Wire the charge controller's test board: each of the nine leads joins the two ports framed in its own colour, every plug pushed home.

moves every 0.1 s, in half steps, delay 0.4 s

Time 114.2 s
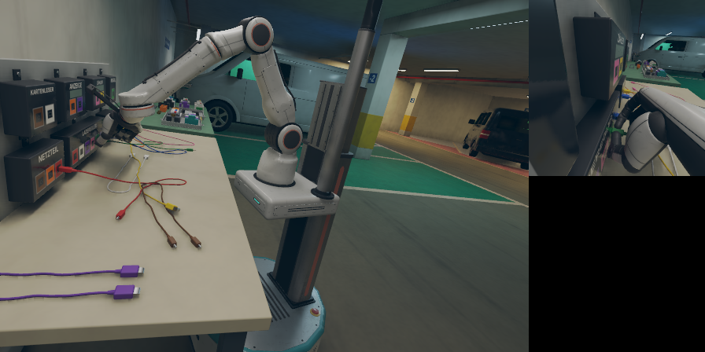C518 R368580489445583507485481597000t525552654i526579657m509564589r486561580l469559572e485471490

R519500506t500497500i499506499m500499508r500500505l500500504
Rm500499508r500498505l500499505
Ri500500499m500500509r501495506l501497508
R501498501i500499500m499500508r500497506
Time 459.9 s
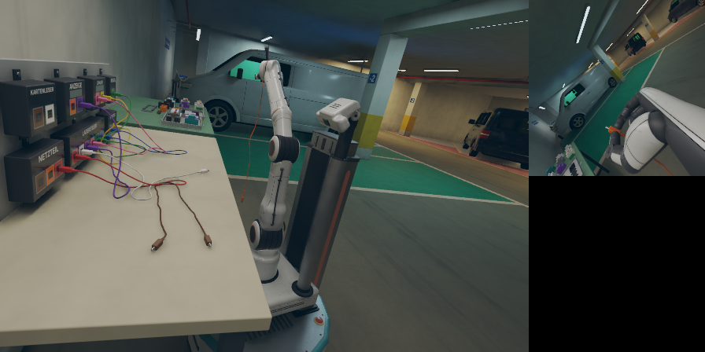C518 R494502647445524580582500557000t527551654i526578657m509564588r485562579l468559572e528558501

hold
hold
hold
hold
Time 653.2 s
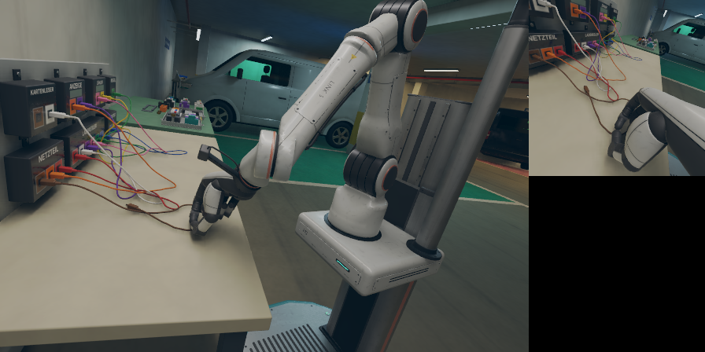C518 R474593395467594489469500595006t524547654i525587656m509562598r486558587l470556579e565462420

hold
R501496501
R501484501m500500501
R499470501
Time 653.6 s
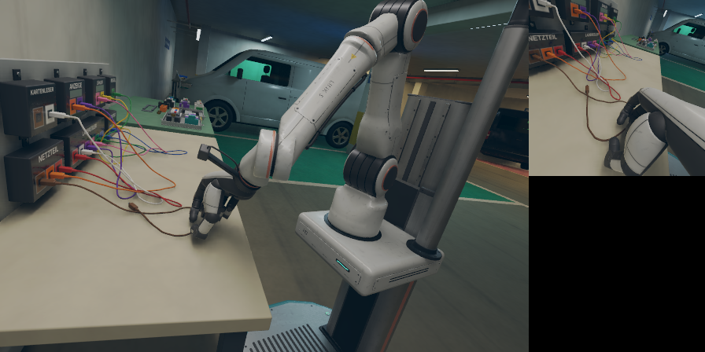C518 R474593395468594489469500595017t524539655i524594656m509562603r486557593l470555584e565462420

R491456497
R481448494
R467454488
R456464486
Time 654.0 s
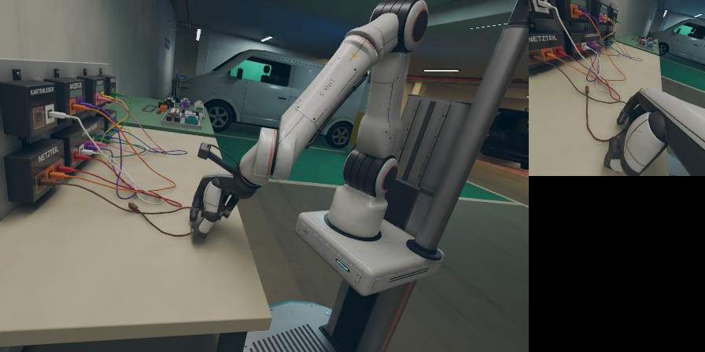C518 R474590395467594489469500595017t524539655i524594656m509562605r486557594l470555584e567461422

R470480491
R491494497
hold
hold
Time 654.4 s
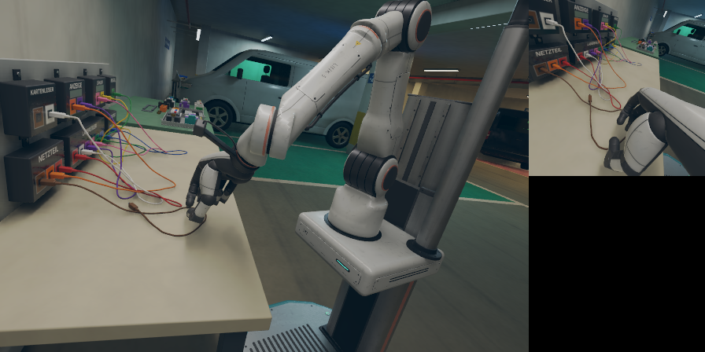C518 R469581394468594489468500595017t524539655i524594656m509562605r486557594l470555584e568460423

R485470508495504506500t500505500i500495500
R466446512492508512500
R452454518489508517500i501495500
R450480521488504524500t500502500
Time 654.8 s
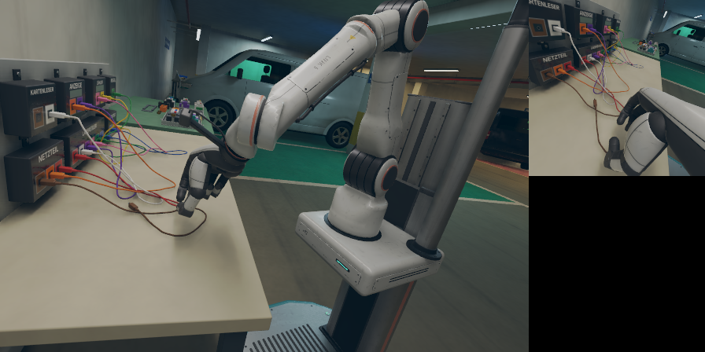C518 R465579392468594489469500595017t524539655i524594656m509562605r486557594l470555584e567461422

R461492521484498532500i500498500
R481500515480494533500t500499499i500497499m500500499
R490502513476492532500t499500500i500499500m500500501
R492504512473492526500t500501499i500498499m500500499
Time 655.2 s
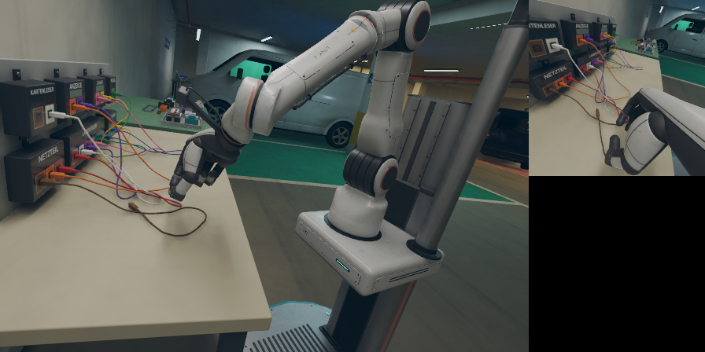C518 R457571395458589485473504596010t525544655i525589657m509562605r486557594l470555584e569460425

R492504512471492519500t500501500i500501500m500500501
R490506510469492515500t500501500
R492506512466494510500
R493506510466494504500
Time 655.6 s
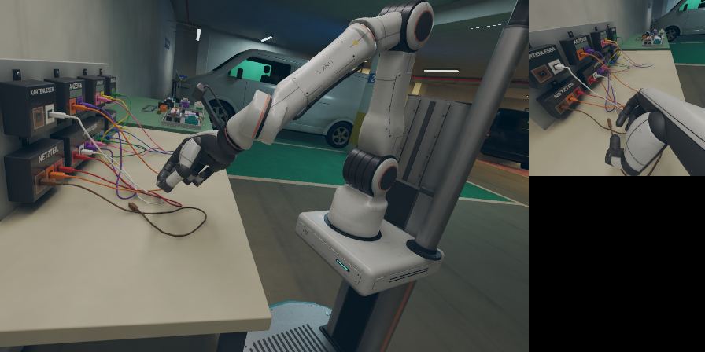C518 R450570397440574469467512593009t524544654i525588656m509562605r486557594l470555584e574459430

R492506512466496498500i500499500
R492508512466498493500
R490510513459502486500
R489510512453506477500
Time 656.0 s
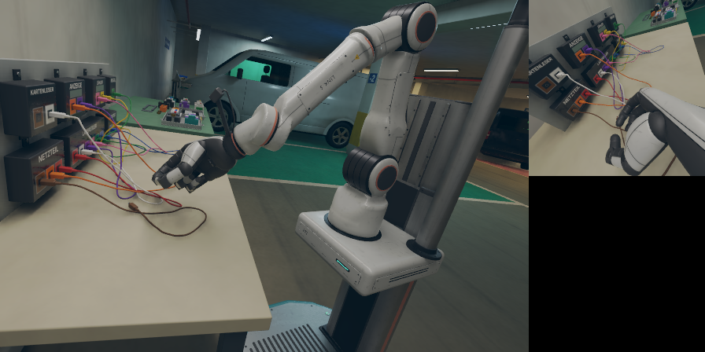C518 R448570398436558450460530586008t524545654i525588656m509562606r486557594l470555584e577459433

R488510510453508475500
R486508509455506475500
R489510509465502473500
R489504509477498472500
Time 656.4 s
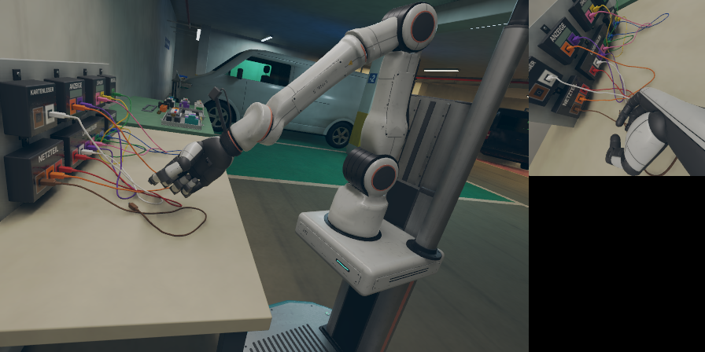C518 R446571398439546436461553576008t524545654i525588656m509562606r486557594l470555584e576459433

R490504507485496472500
R490504505491496472500
R489502503498496470500
R489500503502496469500
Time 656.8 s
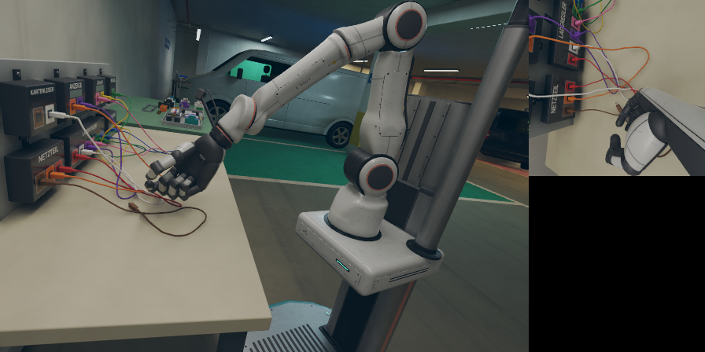C518 R443571399443534425478581554008t524545654i525588656m509562606r486557594l470555584e570459434

R490500502508498469500
R490500499513500468500
R489500498520502470500
R489500498525504471500
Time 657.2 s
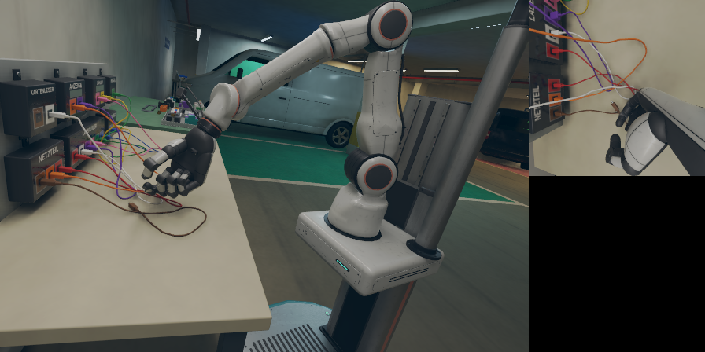C518 R441572400454541421498588547008t524545654i525588656m509562606r486557594l470555584e560461435

R491498495529508475500
R491500492535510478500
R491500489540512480500
R491502489545516484500
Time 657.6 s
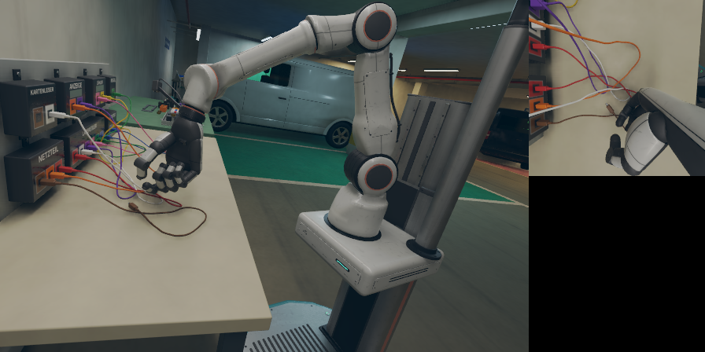C518 R439574401466560428519580557008t524545654i525588656m509562606r486557594l470555584e551464433

R493502487548520493500
R495504485551522498500
R497506483552522503500
R498510482554522507500
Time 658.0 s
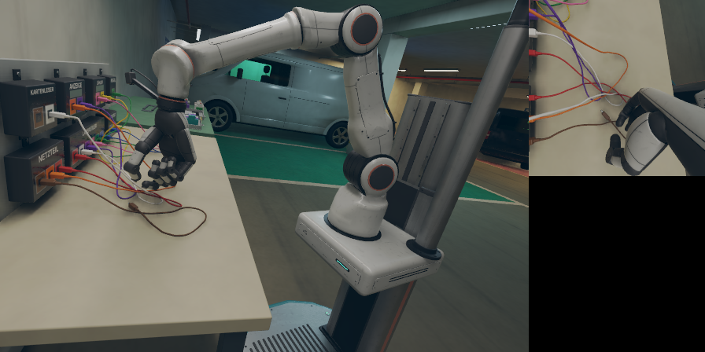C518 R438575402472582450537557573008t524545654i525588656m509562606r486557594l470555584e542469426

R501514482556522514500
R502518483553522520500
R504518487543518518500
R507516490532512516500
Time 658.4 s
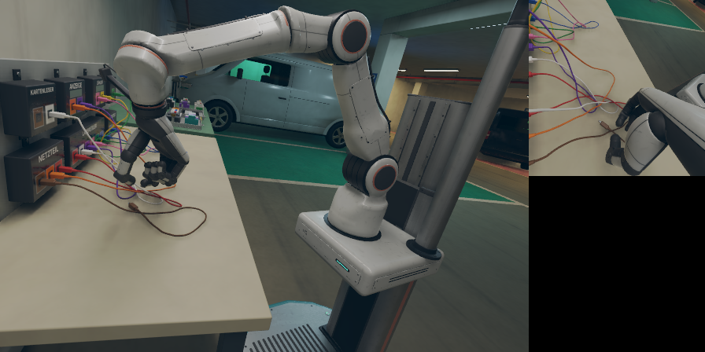C518 R436576402469594485550529582008t524546654i525588656m509562606r486557594l470555584e535474417

R505510494520506511500
R503504497509502505500
hold
R503500500500500500500
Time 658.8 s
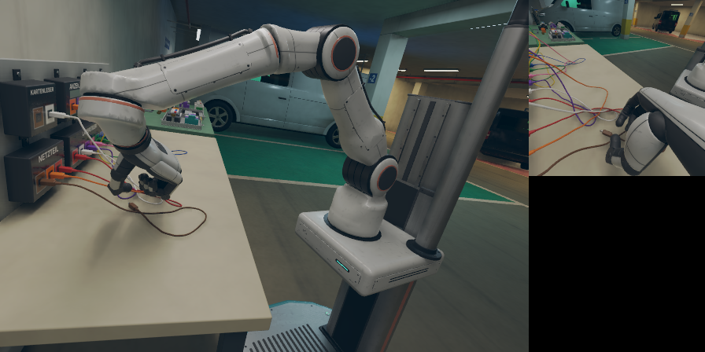C518 R436579401460588526561505579008t524546654i525588656m509562606r486557594l470555584e528485404

hold
hold
hold
R496526521
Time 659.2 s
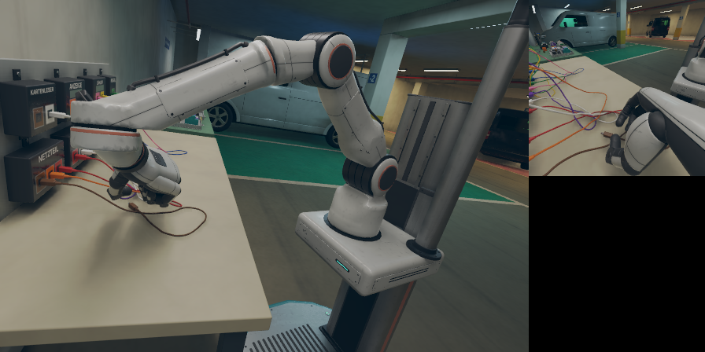C518 R436580401456583535563500577008t524545654i525588656m509562606r486557594l470555584e526488400

R491550538500498500500
R491552536
R495536520
R497526509
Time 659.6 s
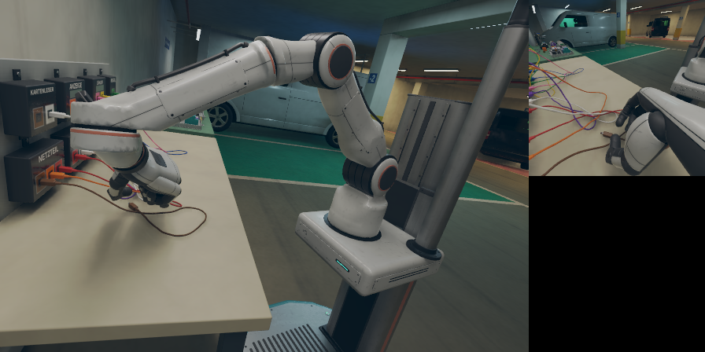C518 R436582402456583536564500577008t524545654i525588656m509562606r486557594l470555584e526488400

R500524503
R501520501
R501514501
R503510503
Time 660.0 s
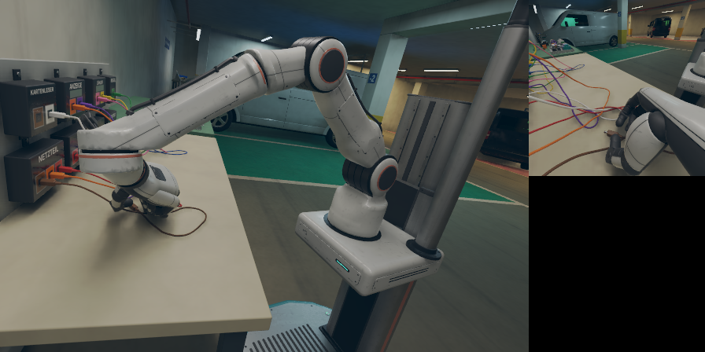C518 R434592407456583535563500578008t524546654i525588656m509562606r486557594l470555584e523491401

hold
Rt498503501i500495500
hold
Rt498498501i500495500
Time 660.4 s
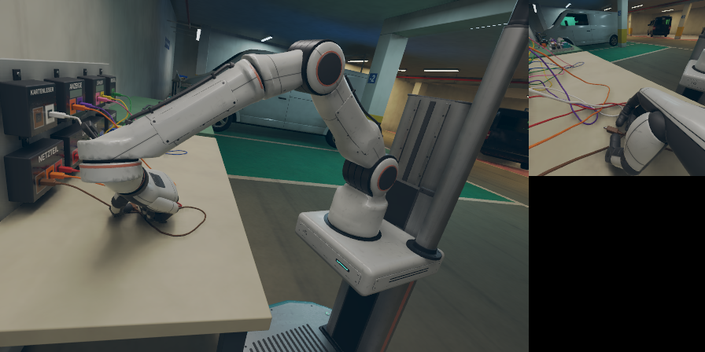C518 R434594407456582535563501578007t526546653i525588656m509562606r486557594l470555584e522492401

Ri501495500
Ri501495500
R502506504i500495500
Ri500495500
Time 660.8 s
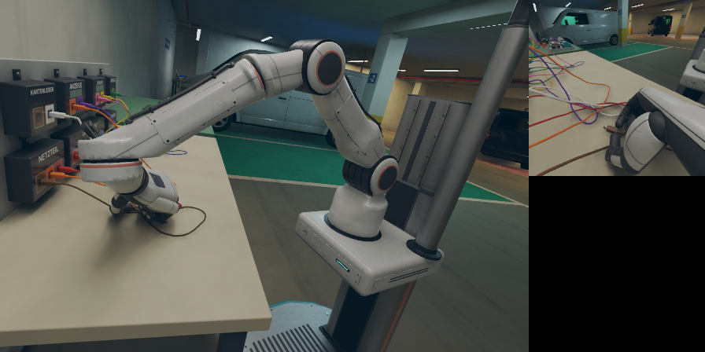C518 R434594407456583535563501578004t526547654i525584657m509561605r486557594l470555584e522492401

Ri500495500
Ri501495500
Rt499504500i501496498m500500499
Rt500513497i502490494m500500496r500500496l500501497
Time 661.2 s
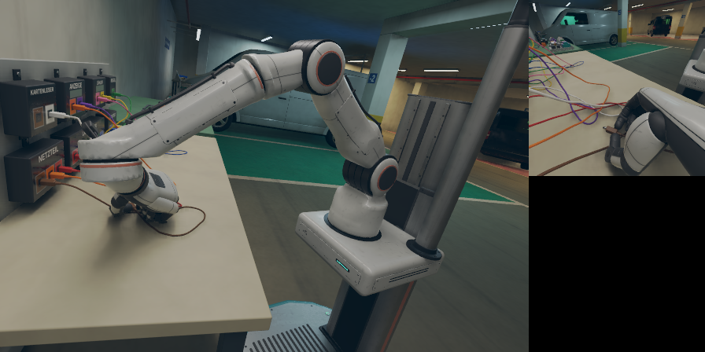C518 R434595407456583535563501578003t526546653i526579657m509561605r486557594l470555584e522492401

Rt501520493i503484489m500499495l501501496
Rt501521493i504483489m500500495r500500496
Rm500500495r500500496l501501496
Rm500500495r500500496
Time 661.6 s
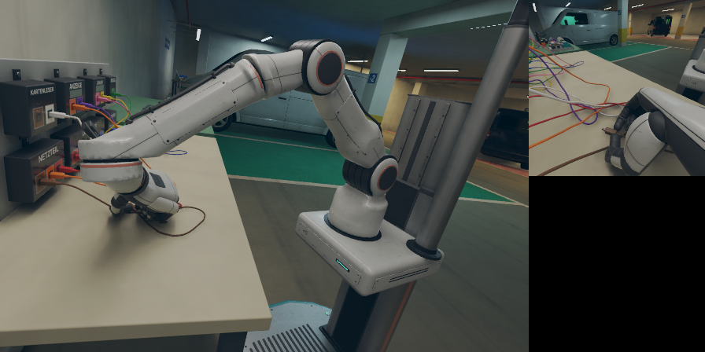C518 R434595407456583535563501578000t526547653i527575657m509561604r486557593l470555584e522492401

Rt501520492i504481488m500500496r500500496l501501497
Rm500500496r500501496l500501497
R502504504m500500496r500501496l500501497
R501500501m500500496r499501496l500501497
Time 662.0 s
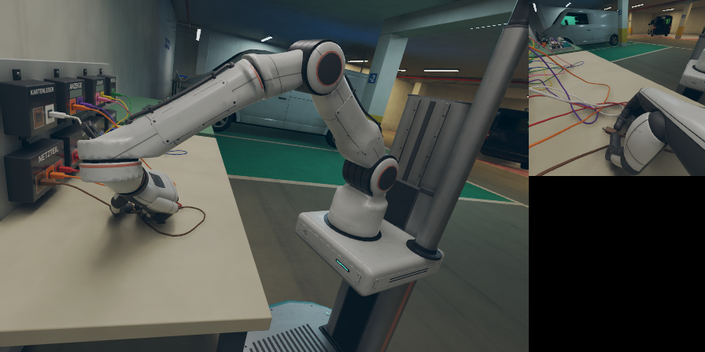C518 R434594407456583535563501578000t526548654i526576657m509561597r486557587l470557578e522492401

R501498501t500518492i503483489m500500498r499500499l500500499
R501498501t499510496i501494494m500500503r500499503l501498503
Rt499500500i499507498m500501511r500499506l501497505
Rt498497501i498511499m500501511l501498508
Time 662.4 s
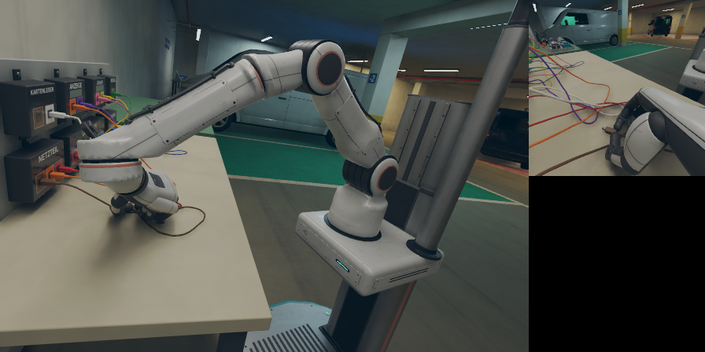C518 R434594407456583535563501578000t526549654i527576658m509561592r486558583l470558575e522492400

Rt498496501i498511500m499500508r500500503l500499506
Rt498495501m499500503r500500503l500500505
Ri499502500m500500503r500500503
Ri500499500r500500503
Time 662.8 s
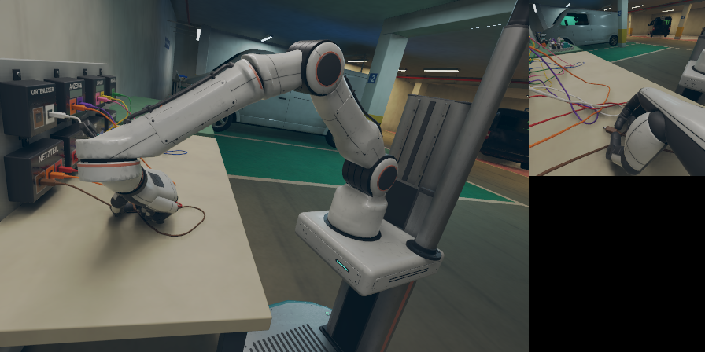C518 R434594407456583535563500578002t526549654i526582656m509562601r486557588l470556580e522492400

R497498500500506500500t498497502r500500503
R489496500500516500500r500500503
R487496502500518500500
R492500503t500499501
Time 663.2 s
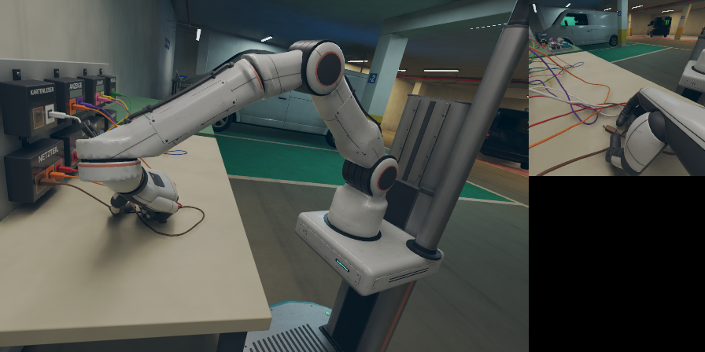C518 R434594407456583535563500578008t525546654i525589657m509562605r486557591l470555584e522492400

hold
hold
Rt501500500
hold
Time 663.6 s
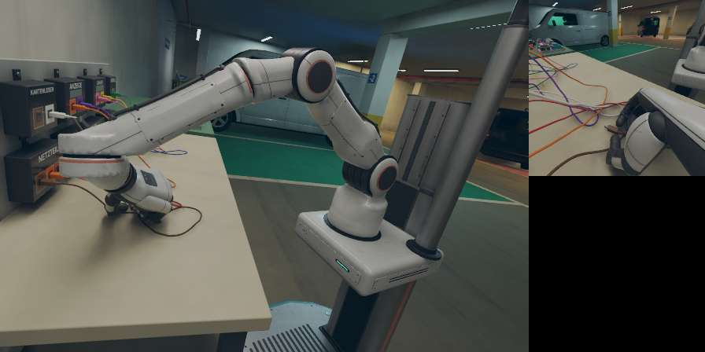C518 R432594407460583539570500571009t523544655i525588657m509562605r486557594l470556585e518497400

Rt501501500
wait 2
R502498504500512500500
R500500508500522500500
R499506507500516500500
R500510503500506500500
R501508501
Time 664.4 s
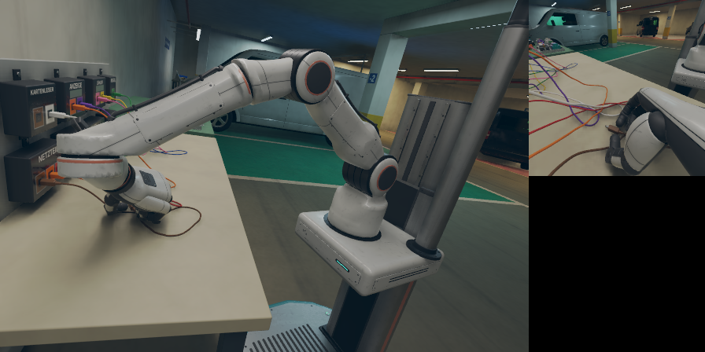C518 R432594407460583539570500571008t525545655i525588657m509562605r486557594l470556585e518497400

Rt499500500
Rt499504500i501495500
hold
Rt499500500
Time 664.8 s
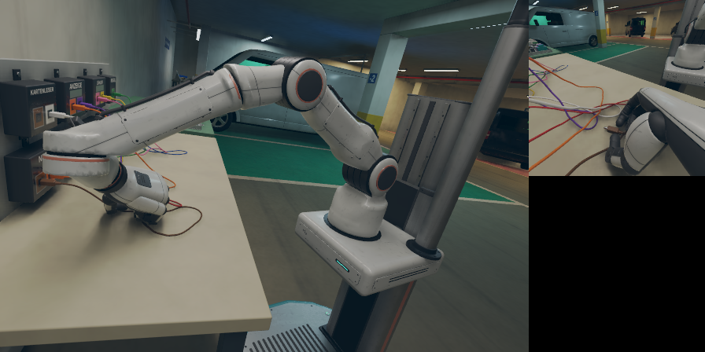C518 R432594408464583543578500563008t526546654i525588656m509562605r486557594l470556585e515501400

Rt498497500i500495500
Rt498497501i500495500
hold
Ri501495500
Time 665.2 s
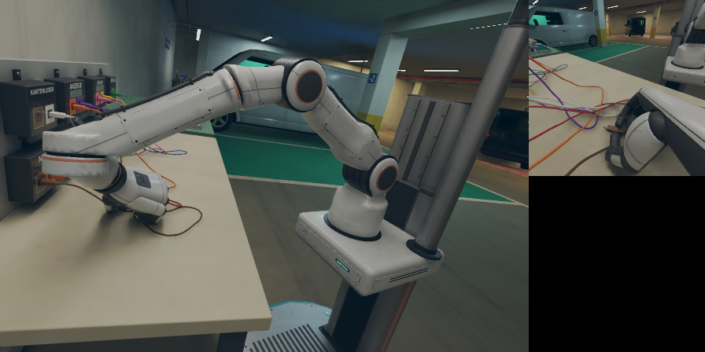C518 R432595408464583543577501563003t526548654i526584656m509562605r486557594l470556585e515501400

Ri501495500
Ri500499500
Rt500508498i501494496m500500498r500500498l500500499
Rt500515495i502488492m500499495r500500496l501500496
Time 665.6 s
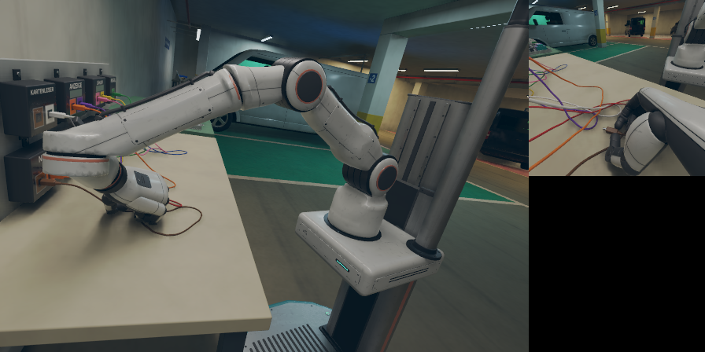C518 R432595408464583543578501563002t526547654i526579657m509562605r486557594l470556585e515501400

Rt501521492i503482489r500500496
Rm500500495r500500496l501501496
Rm500500495r500500496l501501496
Ri502482489r500500496
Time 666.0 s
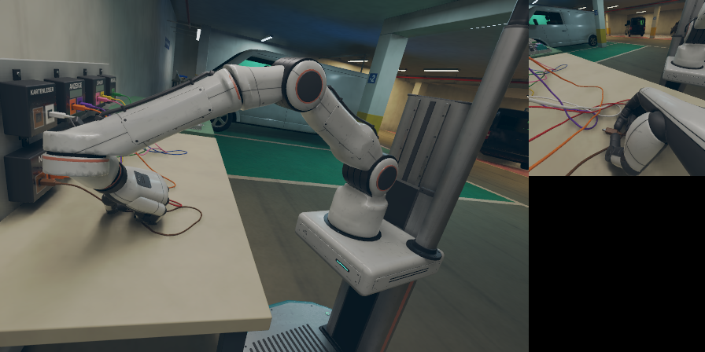C518 R432595408464583543578501563000t526548653i527577656m509562605r486557593l470556584e515501400

Rt501519492m500500496r500501496l500501497
Rm500500496r499501496l500501497
hold
Ri504481488m500500496r499501496l500501497
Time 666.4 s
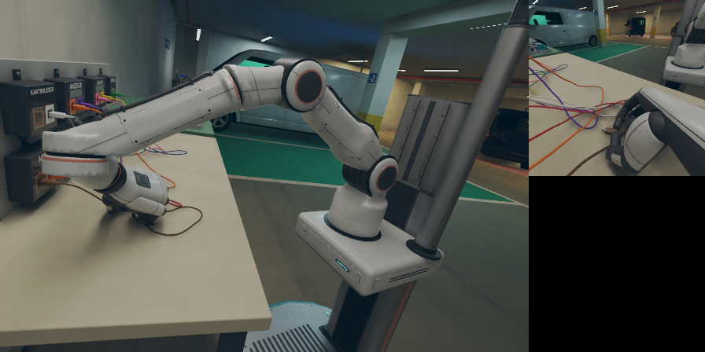C518 R432595408464583543577501563000t526550653i529577657m509561598r486557587l470557579e515502400

hold
Rm500501497r500502498l500501498
R503504503
R501500501m500502498r500502499l500501499
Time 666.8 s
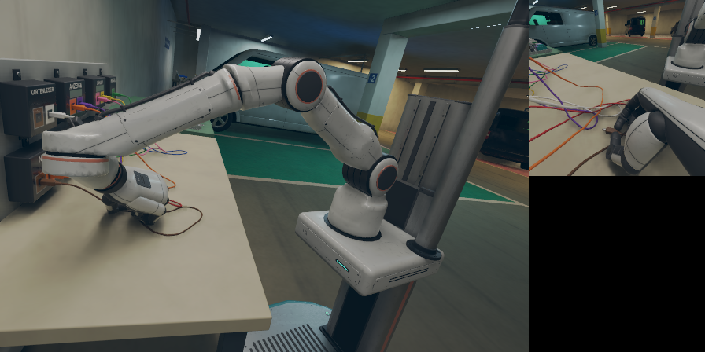C518 R432594408464583543578501563000t526550654i526577657m509561593r486557583l469558575e515501400

R501494501
R501486501r499502499
R501476501t501518492i503482489m500501500r499502499
R501466501t501514494i503485492m500501499r500502498l500500499
R501460501t500509497i501489495
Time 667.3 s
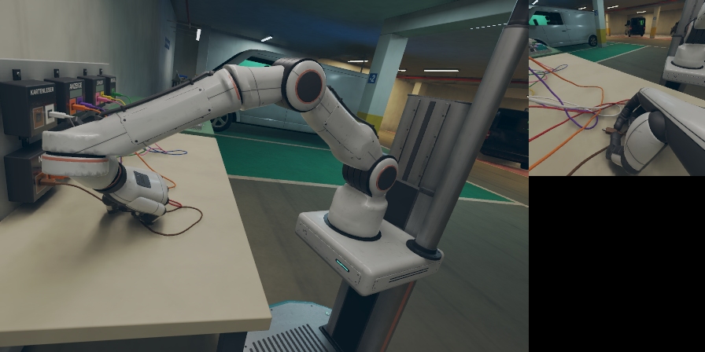C518 R432594408464583543578501563000t526550654i527577657m509563590r486559581l469559573e515502400

R501458501i499490495
R501466501i497490494
R501482501m500500501r499500500
R501496501
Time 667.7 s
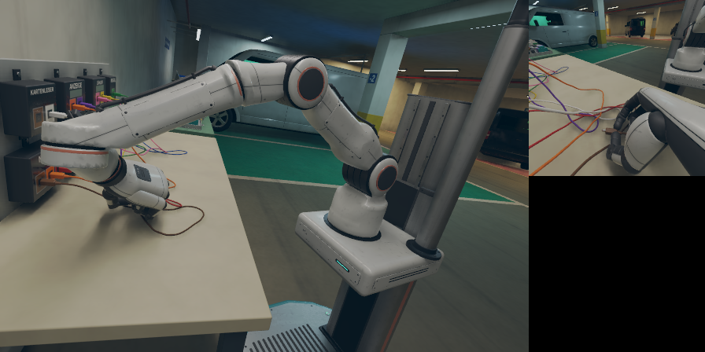C518 R432589408464583543577500563000t525550654i531577658m509564588r486562579l468560572e517499400

hold
hold
R500472500500490500500
R497444500499478501500
